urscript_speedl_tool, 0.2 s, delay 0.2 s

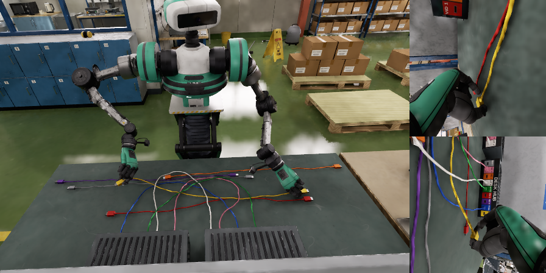R -380 709 670, -53 71 -47, 66 0 -75, 7, tips 15 32 124, 16 63 126, 7 45 63, -10 44 55, -22 42 51. L 380 781 653, 71 70 6, -8 0 100, 14, tips 16 -26 124, 16 -67 125, 6 -43 73, -10 -40 65, -22 -39 59. Base. Camera 795, -2 59 81, 100 3 0

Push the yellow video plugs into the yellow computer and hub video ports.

speedl(in_tool([0.000, 0.000, 0.000, 0.00, 0.00, 0.00]), a=5) # right
rq_move(255) # right
set_thumb([0.000, 0.000, 0.000]) # right
set_index([0.000, 0.000, 0.000]) # right
set_middle([0.000, 0.000, 0.000]) # right
set_ring([0.000, 0.000, 0.000]) # right
set_little([0.000, 0.000, 0.000]) # right
speedl(in_tool([-0.014, 0.001, 0.017, 0.00, 0.00, 0.00]), a=5) # left
rq_move(210) # left
set_thumb([0.000, 0.000, 0.000]) # left
set_index([0.004, 0.002, -0.005]) # left
set_middle([0.000, 0.000, 0.000]) # left
set_ring([0.000, 0.000, 0.000]) # left
set_little([0.000, 0.000, 0.000]) # left
set_base([0.000, 0.000, 0.00])
